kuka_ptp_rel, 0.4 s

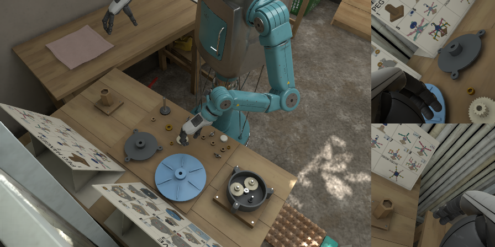R joints 123 44 -110 124 68 -72 84, 476 -158 311, 0 0 -100, 100 0 0, 96, tips 15 -12 123, 21 106 124, 4 106 125. L joints -4 32 5 125 24 -74 17, 417 337 87, 4 0 -100, -100 -4 -4, 29, tips 15 -25 124, 22 -69 126, 4 -69 125. Torso joints 333. Camera 709 821 973, -28 -51 -81, -88 48 1

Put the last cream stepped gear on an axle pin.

L: PTP_REL {A1 3.12, A2 -2.53, A3 -8.10, A4 -3.40, A5 -2.60, A6 3.09, A7 -2.83}
L: GRIP(29.3)
